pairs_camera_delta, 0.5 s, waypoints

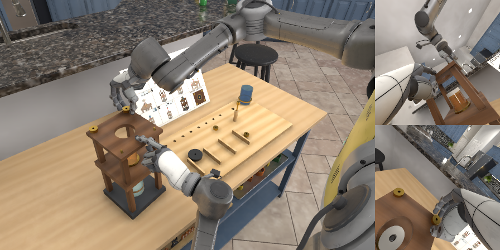R -192 -53 844, -1 75 66, -79 -41 46, 30, tips 15 28 134, 26 74 135, 7 74 135, -10 44 68. L -120 101 777, -76 7 64, 40 83 39, 0, tips 27 -85 102, 31 -119 131, 5 -44 70, -11 -40 63. Base. Camera 836, 2 -76 -65

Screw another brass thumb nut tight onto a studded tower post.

R: position x=-2 y=-1 z=+2 rotation rx=+0.3 ry=-38.2 rz=-32.1 grip=-14 thumb thumb_x=+1 thumb_y=+7 thumb_z=+1 index index_x=+0 index_y=-9 index_z=+1 middle middle_x=+0 middle_y=-8 middle_z=+1 ring ring_x=+0 ring_y=+0 ring_z=+3 | L: position x=-1 y=+4 z=+3 rotation rx=-1.0 ry=+0.3 rz=-0.5 thumb thumb_x=+0 thumb_y=+0 thumb_z=+0 index index_x=-2 index_y=+20 index_z=+4 middle middle_x=+0 middle_y=+0 middle_z=-1 ring ring_x=+0 ring_y=+0 ring_z=+0 | base forward=+0 left=+0 turn_left=+0.0
